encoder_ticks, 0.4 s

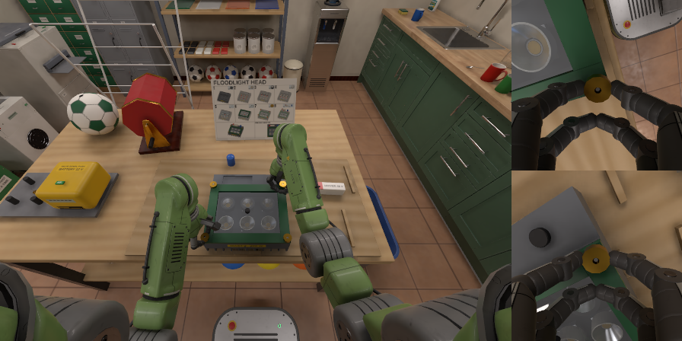R joints -12 9 44 60 119 150 -112, 546 -96 124, 0 0 -100, -46 -89 0, 21, tips 19 -19 146, 18 18 146, -18 5 142, -18 -7 142. L joints -3 -49 78 84 118 151 101, 362 182 124, -1 0 -100, -94 34 1, 21, tips 19 19 146, 18 -18 146, -18 -5 142, -18 6 142. Torso joints 801. Base. Head 0 52. Camera 108 0 781, 62 0 -79, 0 -100 0
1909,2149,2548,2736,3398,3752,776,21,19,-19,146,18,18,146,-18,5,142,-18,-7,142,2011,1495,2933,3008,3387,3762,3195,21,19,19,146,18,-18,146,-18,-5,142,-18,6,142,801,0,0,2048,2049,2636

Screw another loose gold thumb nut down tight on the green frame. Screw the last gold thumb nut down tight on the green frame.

1900,2223,2452,2766,3388,3765,1414,6,19,-4,140,18,-2,138,-18,-2,139,-18,0,139,1984,1475,3016,2916,3441,3693,2638,6,18,5,141,19,1,139,-18,1,139,-18,-1,139,799,0,0,2048,2049,2635
